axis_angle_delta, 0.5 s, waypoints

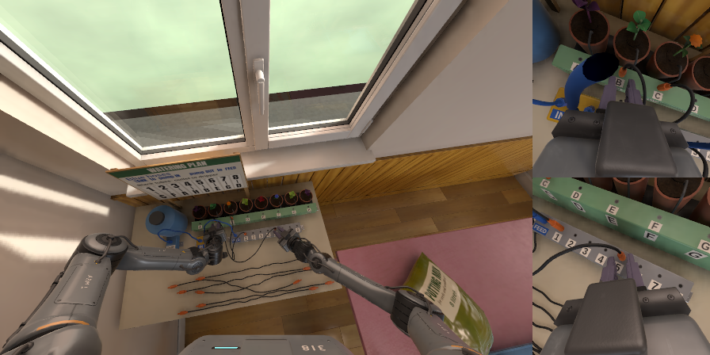R 337 -61 64, 49 48 -73, 70 -72 0, 20. L 361 257 86, 63 22 -75, 33 -95 0, 20. Base. Head 0 66. Camera 219 0 1017, 41 0 -91, 0 -100 0

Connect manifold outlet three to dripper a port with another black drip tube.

right position: -2.7 -2.8 10.0; rotation: -0.72 0.22 0.66 22.9
left position: -13.4 -3.4 2.6; rotation: 0.27 0.47 -0.84 26.7
base: 0.0 0.0 0.0
